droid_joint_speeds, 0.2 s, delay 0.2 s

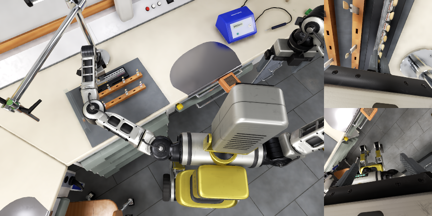R joints 169 28 -124 80 -27 115 -134, 295 -172 427, 0 0 -100, 0 -100 0, 110. L joints 105 68 -104 59 -85 93 -66, 457 559 71, 0 0 -100, 83 56 0, 4. Torso joints 354. Base. Camera -135 212 1033, 40 1 -92, 3 -100 0

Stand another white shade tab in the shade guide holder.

[0.00, 0.00, 0.00, 0.00, 0.00, 0.00, 0.00, 0.00, 0.00, 0.00, 0.00, 0.00, 0.00, 0.00, 0.00, 0.82, 0.000, 0.000, 0.000, 0.00]
